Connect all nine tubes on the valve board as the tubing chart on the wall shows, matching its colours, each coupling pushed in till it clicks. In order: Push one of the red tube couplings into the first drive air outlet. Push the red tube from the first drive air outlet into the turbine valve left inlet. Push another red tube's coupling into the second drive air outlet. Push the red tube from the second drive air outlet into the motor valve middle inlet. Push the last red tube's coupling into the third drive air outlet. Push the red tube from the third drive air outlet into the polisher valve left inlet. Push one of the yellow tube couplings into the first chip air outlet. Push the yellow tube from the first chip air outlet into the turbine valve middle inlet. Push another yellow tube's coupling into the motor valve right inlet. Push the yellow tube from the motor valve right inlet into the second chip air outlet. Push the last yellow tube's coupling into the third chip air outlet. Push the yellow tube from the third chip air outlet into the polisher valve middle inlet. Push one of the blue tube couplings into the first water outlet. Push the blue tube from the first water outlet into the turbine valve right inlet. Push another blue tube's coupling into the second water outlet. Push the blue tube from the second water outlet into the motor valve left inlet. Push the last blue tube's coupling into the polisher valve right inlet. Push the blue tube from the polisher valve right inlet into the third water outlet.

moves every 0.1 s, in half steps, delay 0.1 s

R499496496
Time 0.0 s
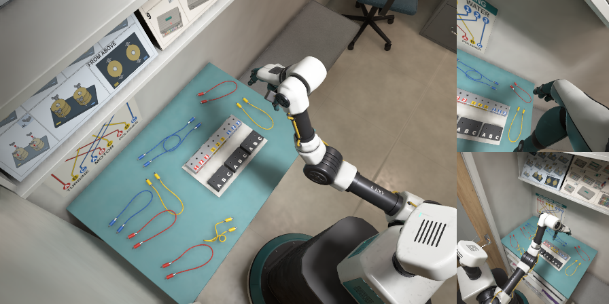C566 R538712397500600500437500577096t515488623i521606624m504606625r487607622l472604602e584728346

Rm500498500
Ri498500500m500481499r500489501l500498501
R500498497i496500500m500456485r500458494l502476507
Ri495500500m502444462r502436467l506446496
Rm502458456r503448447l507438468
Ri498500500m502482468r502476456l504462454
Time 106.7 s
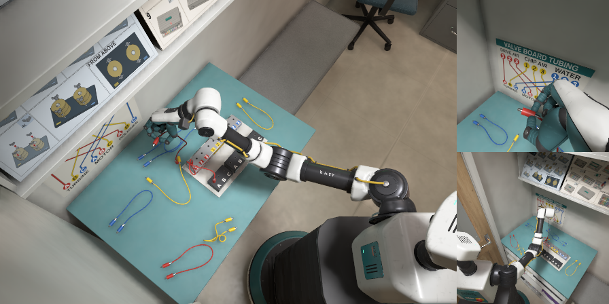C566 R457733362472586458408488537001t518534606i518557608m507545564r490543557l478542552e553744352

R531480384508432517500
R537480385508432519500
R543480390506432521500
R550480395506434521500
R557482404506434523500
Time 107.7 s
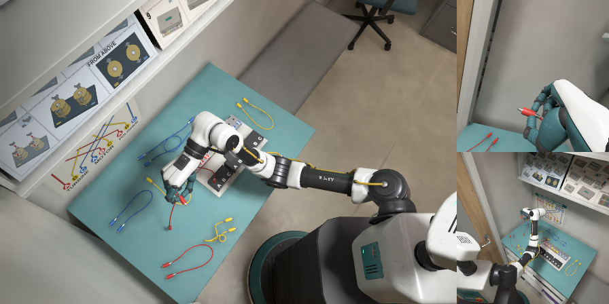C566 R478726316491587451432459439001t518535606i518557608m507545563r490543556l478541551e554750347

R560516501507460522500
R559526517510464520500
R558542535512468516500
R554554549511472511500
R548570564512478506500
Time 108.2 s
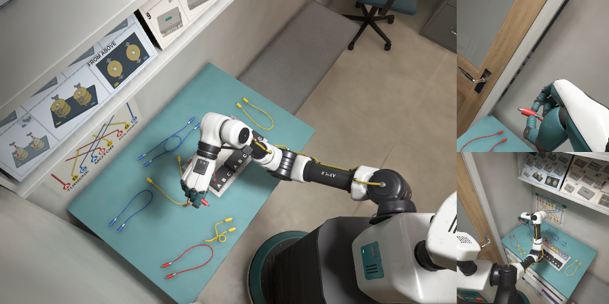C566 R493732317491589456469455416001t518535606i518557608m507545563r490543556l478541551e561753357

R541584575514484502500
R534594582514490499500t500505498r500500499
R530596586515494496500t500503499i501496498
R523594591516498495500t500502499i501497498m500500502r500499501l501500501
R519590595515500496500m500499503r500499502l501499502
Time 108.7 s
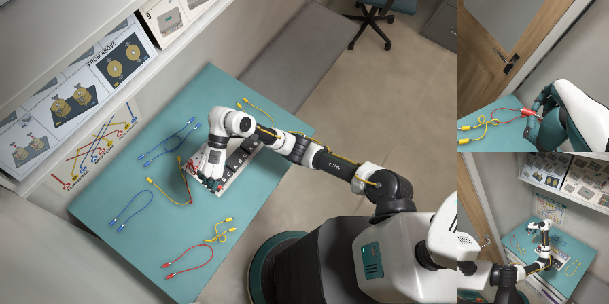C566 R503753336494594465481465408001t518534606i518557608m507545563r490543556l478541551e575756372

R515582600515498503500r500499503
R511572608516496513500
R500552610515490532500t499503499i500496498l500500501
R487534607513486549500
R473520585510486561500t500504499
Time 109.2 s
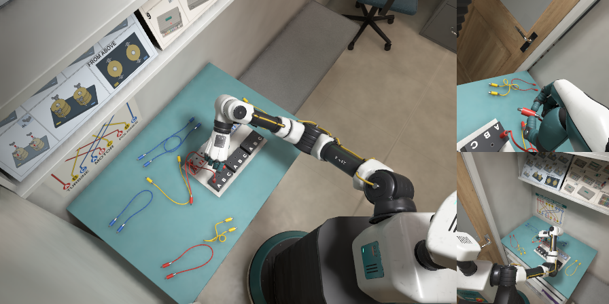C566 R505773363487596476487475404001t518534606i519557608m507544566r490542559l479540553e586754382

R459518561508486565500t501503499
R450524537508488568500t501504498r500500499
R443534525509492569500t500503499
R444544516511498565500
R447550511511502560500
